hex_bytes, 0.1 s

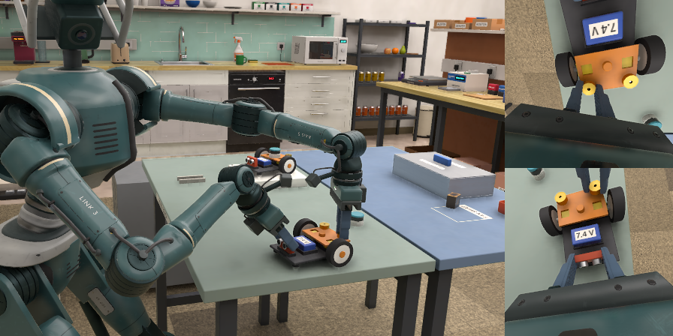R 90 482 1122, 55 77 31, 48 1 -88, 45. L 224 469 1152, 0 100 0, -8 0 100, 22. Base. Camera 535, 1 27 96, 100 -3 0

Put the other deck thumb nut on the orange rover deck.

800800800800800800A028008008008027FDA1CD74800800800
